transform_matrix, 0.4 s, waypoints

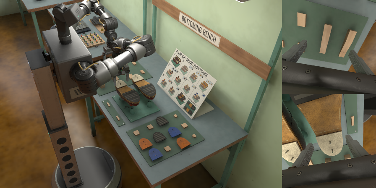R 367 39 166, 0 0 -100, -100 -4 0, 82. L 401 269 191, 0 0 -100, -100 -4 0, 108. Base. Camera -173 -1308 1315, 34 67 -66, 89 -46 0
right matrix: 0.038 -0.999 0.001 0.367 -0.999 -0.038 -0.001 0.039 0.001 -0.001 -1.000 0.166; gripper: 0.082
left matrix: 0.045 -0.999 -0.001 0.401 -0.999 -0.045 0.001 0.269 -0.001 0.001 -1.000 0.191; gripper: 0.108
base: 0.000 0.000 0.000

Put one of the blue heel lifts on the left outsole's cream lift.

right matrix: 0.030 -1.000 0.003 0.416 -1.000 -0.030 0.000 -0.097 0.000 -0.003 -1.000 0.188
left matrix: 0.045 -0.999 -0.001 0.401 -0.999 -0.045 0.002 0.268 -0.002 0.001 -1.000 0.191
